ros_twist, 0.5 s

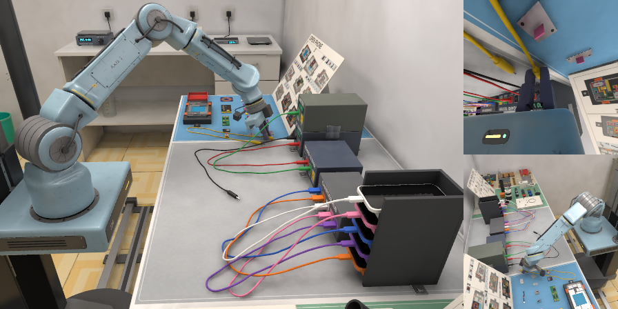R 625 292 21, 38 -18 -91, 43 90 0, 9. Base. Camera 461 -761 532, 4 87 -48, 100 -4 0

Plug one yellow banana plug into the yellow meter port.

twist: {linear: {x: -0.098, y: 0.048, z: 0.182}, angular: {x: 0.00, y: 0.00, z: 0.11}}
gripper: {position: 0.000}
cmd_vel: {linear: {x: 0.000, y: 0.000}, angular: {z: 0.000}}
